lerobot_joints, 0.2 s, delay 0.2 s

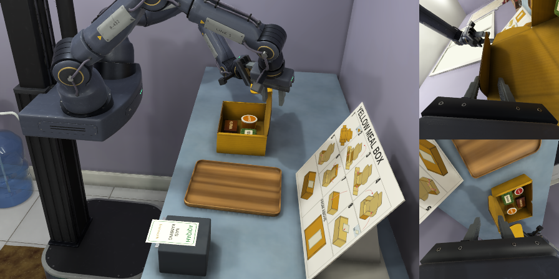R joints -12 52 -29 60 30 69 -88, 639 -165 1038, 12 41 -90, -94 33 3, 39. L joints 38 72 31 88 81 61 -102, 602 88 1010, 51 -81 28, 49 1 -87, 40. Torso joints 578. Base. Camera 578 -1299 1593, -9 84 -53, 99 12 2
{"right_j1.pos": -12.4, "right_j2.pos": 51.5, "right_j3.pos": -29.4, "right_j4.pos": 59.7, "right_j5.pos": 30.2, "right_j6.pos": 68.5, "right_j7.pos": -87.7, "right_grip.pos": 36, "left_j1.pos": 37.7, "left_j2.pos": 72.1, "left_j3.pos": 31.2, "left_j4.pos": 88.2, "left_j5.pos": 81.1, "left_j6.pos": 60.8, "left_j7.pos": -101.8, "left_grip.pos": 36, "t1.pos": 578.1, "forward.pos": 0.0, "left.pos": 0.0, "turn_left.pos": 0.0}

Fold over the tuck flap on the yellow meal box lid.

{"right_j1.pos": -12.4, "right_j2.pos": 51.5, "right_j3.pos": -29.4, "right_j4.pos": 59.8, "right_j5.pos": 30.2, "right_j6.pos": 68.5, "right_j7.pos": -87.7, "right_grip.pos": 36, "left_j1.pos": 41.3, "left_j2.pos": 67.7, "left_j3.pos": 29.6, "left_j4.pos": 94.2, "left_j5.pos": 81.3, "left_j6.pos": 60.0, "left_j7.pos": -97.3, "left_grip.pos": 41, "t1.pos": 578.1, "forward.pos": -0.2, "left.pos": 0.0, "turn_left.pos": 0.0}
